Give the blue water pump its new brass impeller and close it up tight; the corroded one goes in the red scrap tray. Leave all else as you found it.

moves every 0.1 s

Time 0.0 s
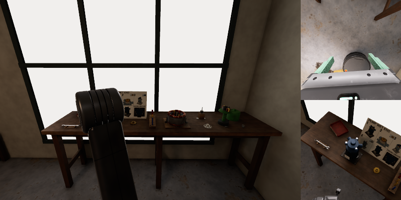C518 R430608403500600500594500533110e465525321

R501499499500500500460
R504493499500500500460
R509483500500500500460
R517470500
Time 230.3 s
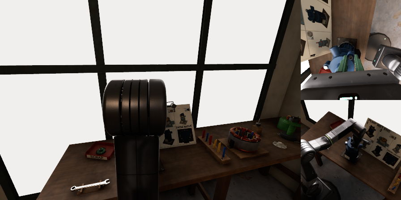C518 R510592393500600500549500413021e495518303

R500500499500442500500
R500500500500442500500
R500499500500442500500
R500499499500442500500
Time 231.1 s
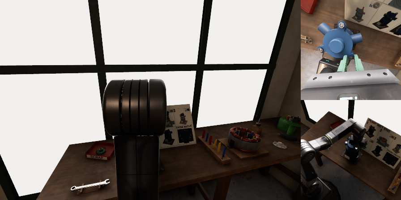C518 R510592393500600500584500555021e495518303

R500500500500442500500
R499500500500442500500
R500500499500442500500
R500499499500442499500
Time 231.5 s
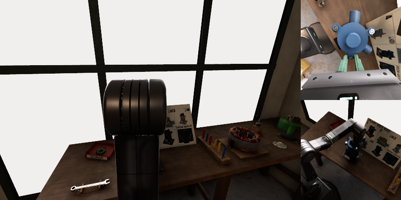C518 R510592393500600500501500600021e495518303

R500499499501442499500
R500500500500442500500
R500500499500442500500
R500500500500455500479
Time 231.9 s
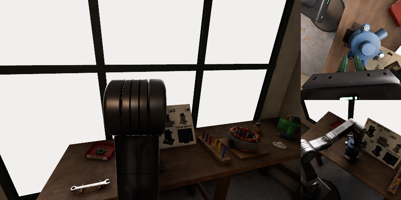C518 R510592393500600500432500573021e495518303

R500499499500478500500
hold
hold
hold
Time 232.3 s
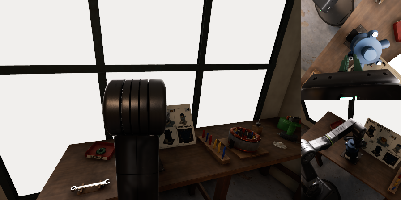C518 R510592393500600500413500549013e495518303

hold
R500500499500513500500
R500500499500536500500
R500500499500552500500
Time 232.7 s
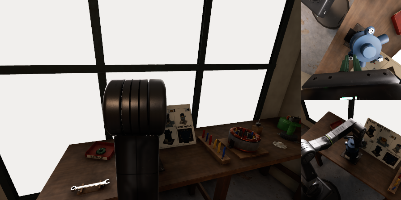C518 R510592393500600500428500569012e495518303

R500500499500557500500
R500500499500558500500
R500500499500558500500
R500500499500558500500
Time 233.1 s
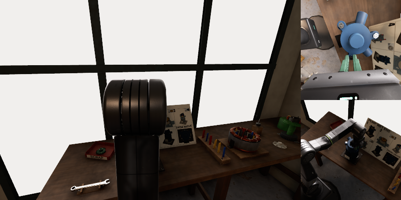C518 R510592393500600500505500600012e495518303

R500500499500559500500
R500500499500559500500
R500500499500558500500
R500500499500558500500
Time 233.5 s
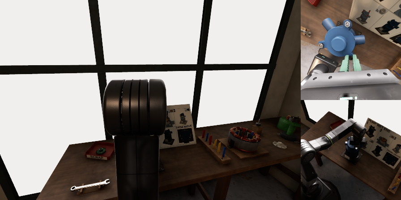C518 R510592393500600500580500560012e495518303

R500500499500558500500
R500500499500558500500
R500500499500558500500
R500500499500558500500
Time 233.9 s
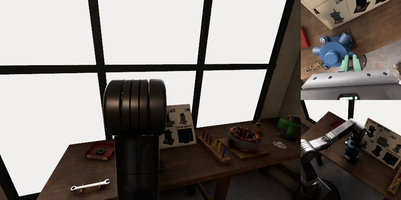C518 R510592393500600500597500477012e495518303

R499500499500558500500
R499500499500558500500
R499500499500558500500
R499500499501558501500
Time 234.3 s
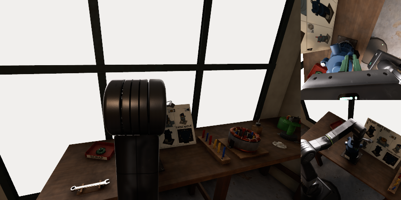C518 R510592393501600500545499411012e495518303

R499500499501558501500
R499500499500558500500
R499500499500558500500
R499500499500559500500
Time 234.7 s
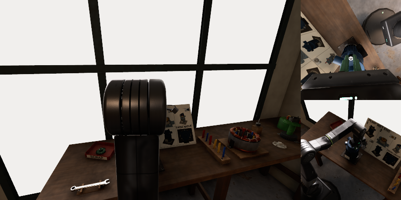C518 R510592393500600500461500408012e495518303

R499500499500559500500
R499500499501545500500
R499500499501522500500
hold
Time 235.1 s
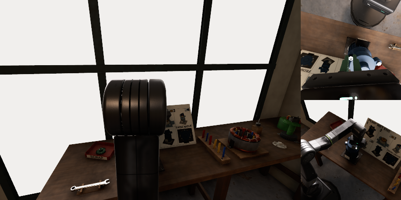C518 R510592393500600500414500449012e495518303

hold
R499500499500499500510
R499500499500499500509
hold
hold
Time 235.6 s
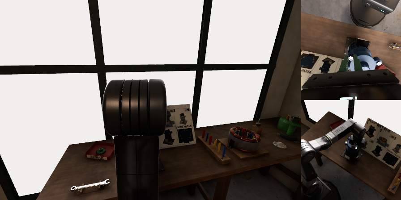C518 R510592393500600500414500449021e495518303

R500499500500496500500
R500499500500476500500
R500500499500454500500
R500500499500443500500
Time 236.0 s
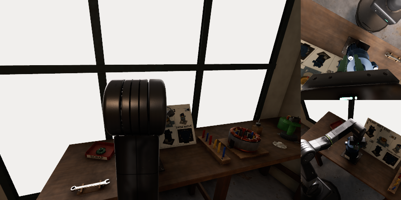C518 R510592393500600500437500423021e495518303

R500499499500442500500
R500499499500442500500
R500500499500442500500
R500500500500442500500
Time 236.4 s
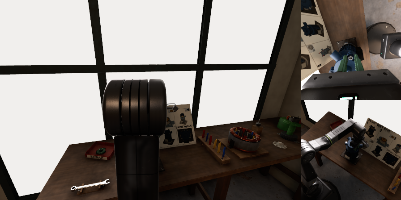C518 R510592393500600500519500402021e495518303

R500500500500442500500
R500499499500442500500
R500499499500442500500
R500499499500442499500
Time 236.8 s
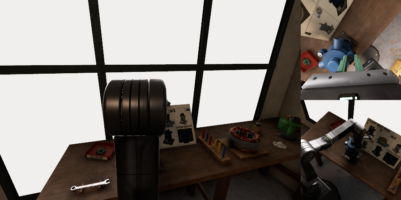C518 R510592393500600500587501451021e495518303

R500500500500442499500
R500500499500441500500
R500500499500441500500
R500499499500442500500
